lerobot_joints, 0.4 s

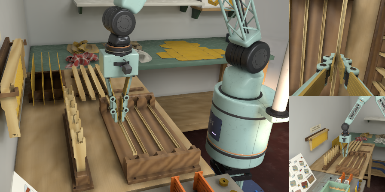R joints -16 27 122 0 31 100, 620 173 107, 0 0 -100, 99 10 1, 11. Torso joints 57. Base. Camera 743 1097 621, -21 -88 -42, -98 21 4
{"j1.pos": -16.3, "j2.pos": 26.7, "j3.pos": 122.4, "j4.pos": 0.3, "j5.pos": 30.6, "j6.pos": 100.1, "grip.pos": 6, "t1.pos": 57.3, "forward.pos": 0.0, "left.pos": 0.0, "turn_left.pos": 0.0}

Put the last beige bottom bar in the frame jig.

{"j1.pos": -16.3, "j2.pos": 28.0, "j3.pos": 122.9, "j4.pos": 0.1, "j5.pos": 28.9, "j6.pos": 100.3, "grip.pos": 0, "t1.pos": 57.3, "forward.pos": 0.0, "left.pos": 0.1, "turn_left.pos": 0.0}
